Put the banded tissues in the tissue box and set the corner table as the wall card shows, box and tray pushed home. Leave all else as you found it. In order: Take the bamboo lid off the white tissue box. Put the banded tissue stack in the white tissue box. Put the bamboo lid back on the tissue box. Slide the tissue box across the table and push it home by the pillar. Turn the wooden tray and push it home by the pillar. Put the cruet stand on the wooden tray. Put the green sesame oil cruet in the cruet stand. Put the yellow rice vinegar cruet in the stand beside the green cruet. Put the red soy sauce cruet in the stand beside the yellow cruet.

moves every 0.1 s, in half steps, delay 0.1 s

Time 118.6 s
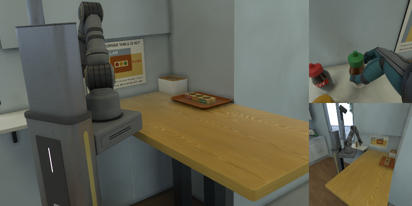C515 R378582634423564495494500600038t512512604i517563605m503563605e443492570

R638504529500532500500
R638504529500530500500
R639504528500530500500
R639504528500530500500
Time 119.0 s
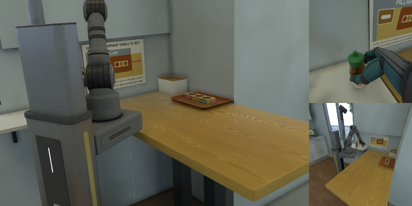C515 R402582640424564510513500599038t512512604i517563605m503563605e448490567

R639504528500530500500
R638504526500530500500e520502503
R639504525500530500500
R640504522500530500500
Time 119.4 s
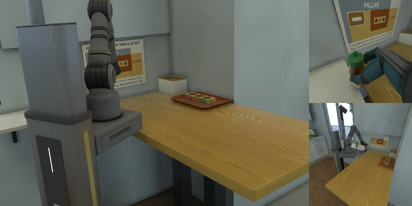C515 R425583645427564523530500595038t512512604i517563605m503563605e453490566

R638502520499530499500
R640502519499530499500
R638502518500528500500
R640502516500528500500
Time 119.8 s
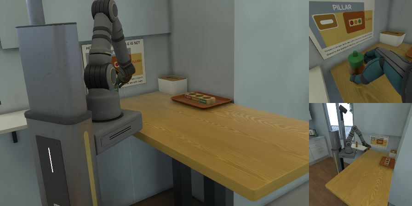C515 R449584650432564535546501589038t512512604i517563605m503563605e457491568

R638502515500528500500
R640498513500528500500
R641500512500528500500
R640498511500528500500
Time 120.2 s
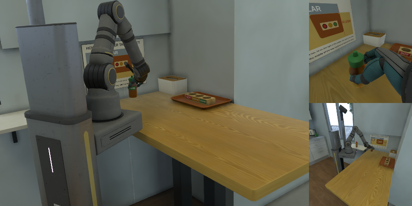C515 R473584653438564546560501580038t512512604i517563605m503563605e463493571

R641500509501528499500
R640498508501528499500
R640500505500528500500e533526521
R640498502500528500500
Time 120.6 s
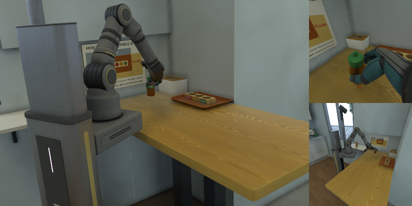C515 R497584655447564555572500569038t512512604i517563605m503563605e469497574

R639498501499528499500
R639498501499528499500
R640498499500528500500
R639500498500528500500
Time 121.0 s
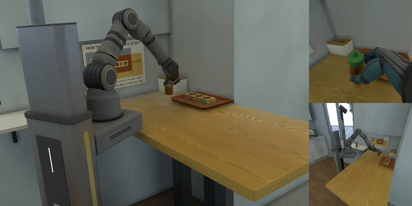C515 R521584656456564563582501557038t512512604i517563605m503563605e476502577

R640500496501528499500
R639502495501530499500
R636504495501530499500
R626510493500528500500
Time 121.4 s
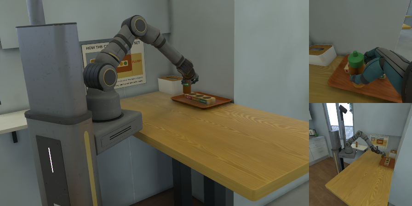C515 R546585656467564569590501543038t512512604i517563605m503563605e484509579

R610514494500526500500
R582520496500522500500
R552524497501518499500
R524518499501512499500
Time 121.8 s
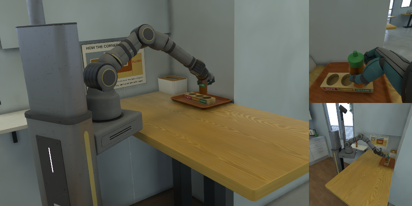C515 R566587655478564573596501528038t512512604i517563605m503563605e492519581

R510510499
hold
R500500500
Rm501489497
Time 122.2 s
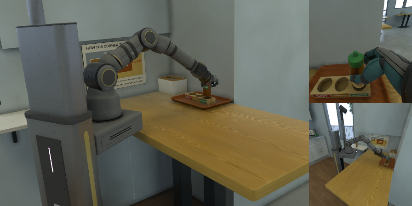C515 R569590655482564575597500523038t512512604i517563605m503563605e493522581

hold
hold
R499498501
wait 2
R499506501496500498500
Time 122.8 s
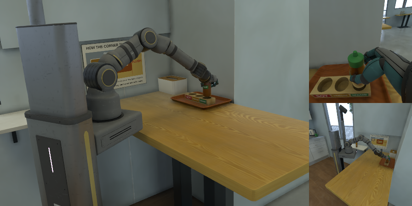C515 R569590655482564575597500523038t512512604i517563605m503563605e493522581

R498514504492500497500e493508513
R498522504490500498500
R498526504493500498500
R500528500
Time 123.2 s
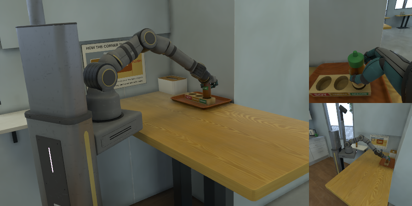C515 R569592656483567572597500523038t512512604i517563605m503563605e492523583

R500528500
R501528499
R499528499
R499520499
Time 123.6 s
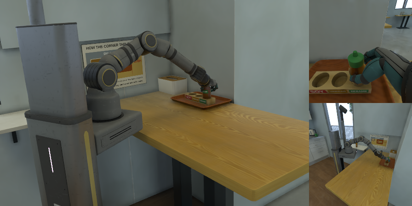C515 R569597656483568571597500523038t512512604i517563605m503563605e493526584

hold
hold
hold
R501502499t502522496i500487498m500492498
R501500499t500508499i500496499m500497499
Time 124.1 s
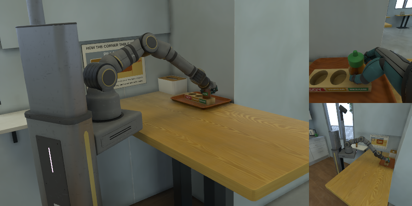C515 R568599656483568572597500523039t514512605i518563605m503563605e493527584

Rt500499500i500501500m500501500
R502496496m500501500
R503486486t500499500i500502500m500502500
R506474472t500498500i500502500m500502500
R511458456t500495500i500506500m500506500
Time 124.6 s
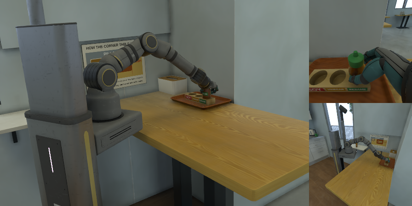C515 R569599655483568571597500523043t513509605i518565605m503565605e493526584

R511448448500498500500t499492499i500509500m500509500
R500442445497490500500t499495500
R483442447496482498500t499498500
R452444458493470496500
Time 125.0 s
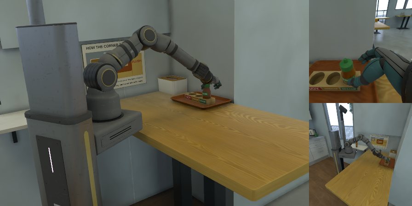C515 R570590646481568570597500526058t513503604i518574605m503574605e493520580

R419448470492464494500t500501500
R389456484490458496500
R373462494490458496500
R367470502493458496500
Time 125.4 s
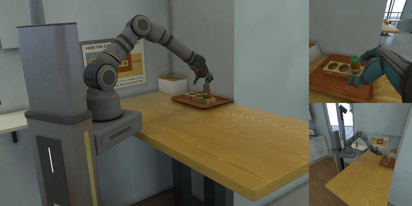C515 R556582641470572562589499545058t512503604i518574605m503574605e487509575

R364476505493460496500
R363480506494462497500
R361482508494464497500
R360484506496464496500
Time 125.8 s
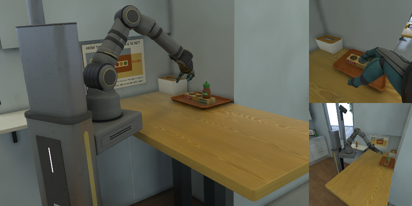C515 R532578641460576551577498564058t512503604i518574605m503574605e478499571

R360484506496464496500
R361486502496464496500
R361486502496464496500
R361486499496464496500
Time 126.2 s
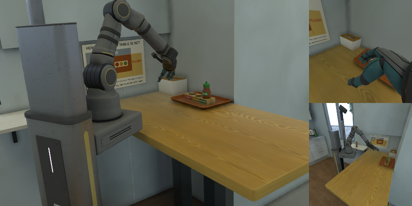C515 R508575641452578541562498578058t512503604i518574605m503574605e469492565

R363486498497466497500
R363486495497466497500
R364486491499466499500
R363486490499466499500
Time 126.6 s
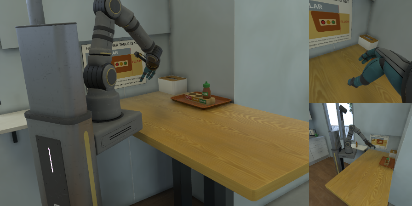C515 R484573640448580529546498589058t512503604i518574605m503574605e461488558

R363486487499466499500
R365486485499468499500
R365486482499468499500
R368488480499468501500
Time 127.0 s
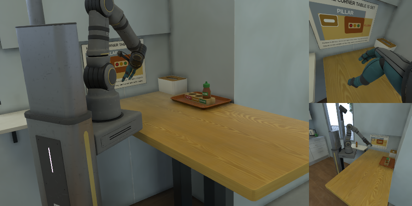C515 R461571637444581518527498596058t512503604i518574605m503574605e455485550

R366488478499468501500
R366486475499466501500
R366486473499466501500
R368486471500466503500
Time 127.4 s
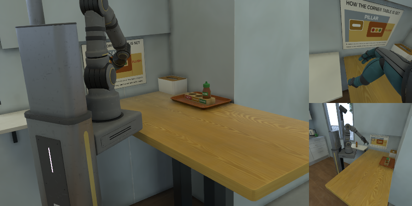C515 R437568633442581506509498600058t512503604i518574605m503574605e451485544

R368486468500468503500
R369486467498468504500
R371488463498466504500
R371490460498466507500
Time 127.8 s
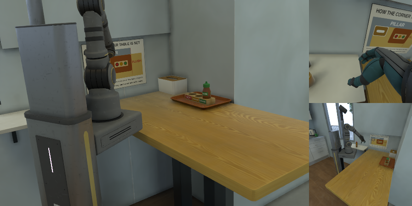C515 R414566627441580495489499599058t512503604i518574605m503574605e449484541

R372494459497466508500
R381500462496468510500
R395508465496470510500
R421514473497476508500
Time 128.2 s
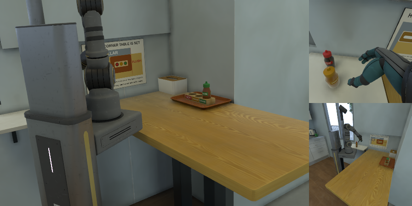C515 R392566619440578481470500595058t512503604i518574605m503574605e448484543

R447518479497482506500
R473512489
hold
R499500499
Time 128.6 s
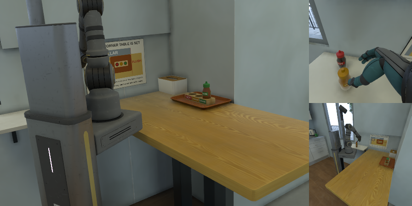C515 R383568616440576474460500592058t512503604i518574605m503574605e447485549

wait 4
R504498502
R507498502
hold
hold
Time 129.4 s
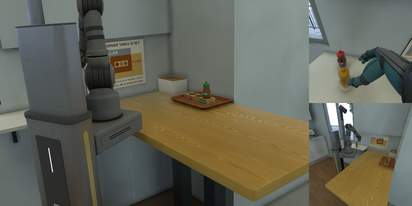C515 R383568616440576474461500592058t512503604i518574605m503574605e447485549

hold
hold
R492508497
R480518491
R468530484500500503500
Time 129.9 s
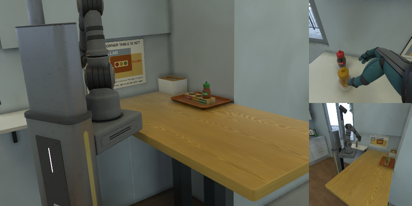C515 R383568616440576474461500592058t512503604i518574605m503574605e447485549

R462536481
R462538481
R465538484500500500500
R472534488
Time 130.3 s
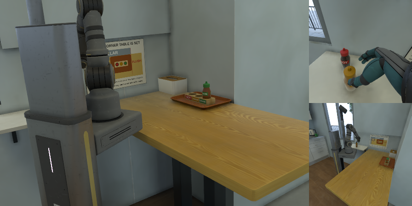C515 R377574613439575474461500592058t512503604i518574605m503574605e445486553

R478526491
R489516494
hold
hold
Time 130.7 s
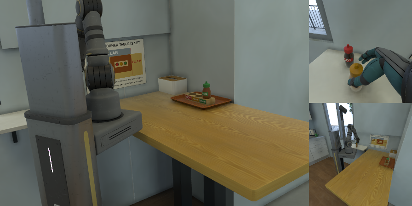C515 R372579611439575474461500592058t512503604i518574605m503574605e444487558

hold
Rt500503500i500497500m500497500
Rt500505500i500494500m500495500
Rt500505500m500495500
Rt500505500i500495500m500495500
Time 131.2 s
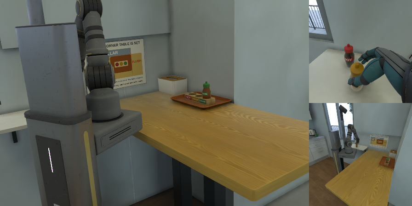C515 R372580611439575474461500592054t513506604i518572605m503572605e443487558

Rt500505500i500495500m500495500
Rt500505500i500495500m500495500
Rt500504500i500495500m500495500
Rt500504500i500495500m500495500
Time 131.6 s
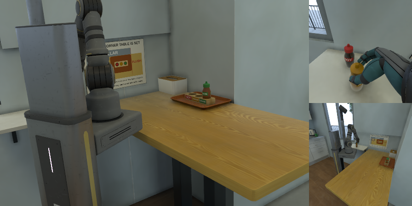C515 R372580611439575474461500592041t513511604i518565605m503566605e443487558

Rt500504500i500495500m500495500
Rt500504500i500495500m500495500
Rt500504500i499500500m500495500
Ri500497500m500499500
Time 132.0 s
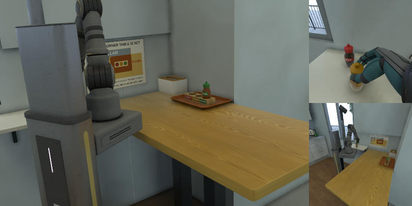C515 R372580611439575474461500592033t513515605i518560605m503560605e443487558

Rt501515497i500491498m500497499
R500500500t502524493i500484495m500493497
R500498500t502527492i499483495m500492497
R501488501t502528491i499481494m500490496
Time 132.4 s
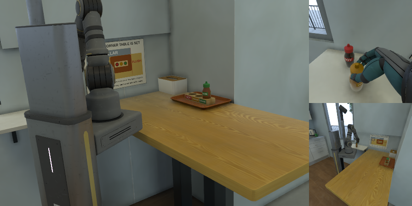C515 R372580611439575474461500592030t513517604i518559605m503559605e443487558

R503476500m501490497
R504468502
R503468500t503527491
R503476500
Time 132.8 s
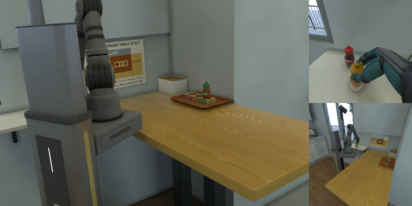C515 R372577611439575474461500592029t512517604i519558605m504559605e444486556

hold
hold
hold
hold
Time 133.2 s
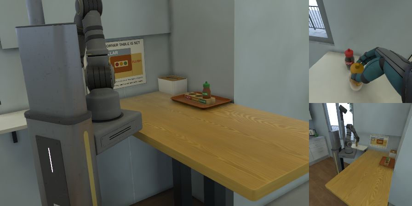C515 R372574611439575474461500592029t512517604i519558605m504559605e444486553

R514496506500504500500
R529492513500510500500
R556486524500518500500t504527491
R578484533500522500500
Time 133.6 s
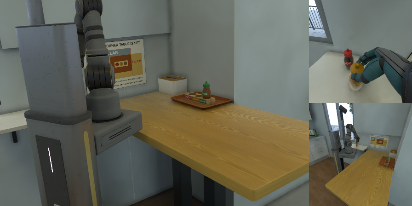C515 R374574612439575475462500593029t512517604i519558605m504559605e445486553

R601482545500526500500
R615482551500528500500
R625484555500528500500
R627484553500528500500
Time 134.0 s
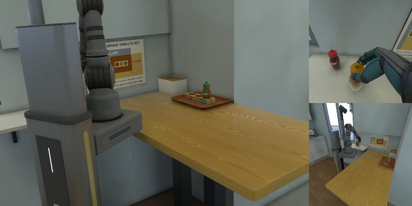C515 R389571619436575484476500597029t513517604i519558605m504559605e447485547

R627488553500528500500
R629488551500528500500
R627490550500526500500
R629490548499526499500
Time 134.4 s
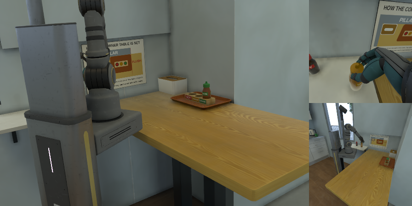C515 R410569629434575495493500600029t513517604i519558605m504559605e449485546

R628492547499526499500
R630494547501526499500
R630494544501526499500
R632496543501526499500
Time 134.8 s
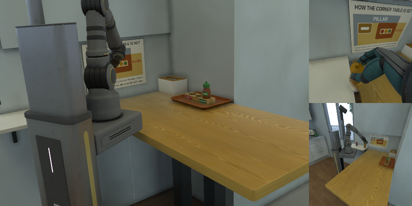C515 R432568637434575505508500600029t513517604i519558605m504559605e452485549

R629496540500526500500
R631498539500526500500
R631498539500526500500t504527491
R632498537500528500500
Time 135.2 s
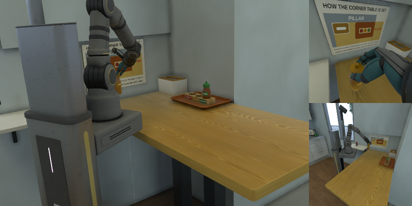C515 R454567645436575515523500597029t513517604i519558605m504559605e456486555

R633500536500528500500
R632500534500528500500e527520546
R632502532500526500500
R634502530501526499500
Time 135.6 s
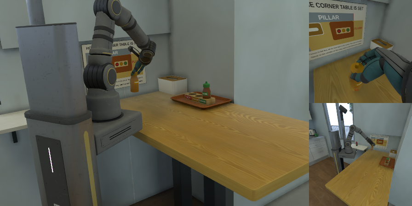C515 R477567652439575525538501593029t514517604i519559605m504559605e461489562

R632504529501528499500
R634506527501528499500
R632506526500528500500
R634508525500528500500
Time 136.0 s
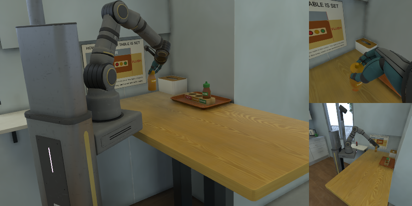C515 R499568657444575534552500585029t514517604i519559605m504559605e467494570

R632508523500530500500
R632510523501530499500
R632512523501530499500
R632516523501532499500
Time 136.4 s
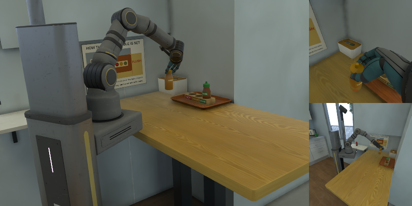C515 R522570662450575543565501576029t514517604i519559605m504558605e475502577

R632520520500534500500
R628522519500534500500
R617528516500534500500
R600532515501532499500
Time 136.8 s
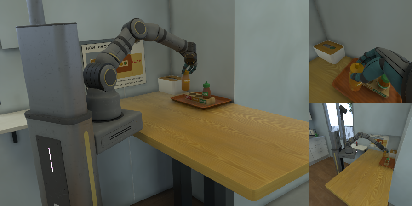C515 R545573666459576551578501562029t514517604i519559605m504558605e484513583

R570532510501528499500
R542526507501522499500
R518516502501514499500
hold
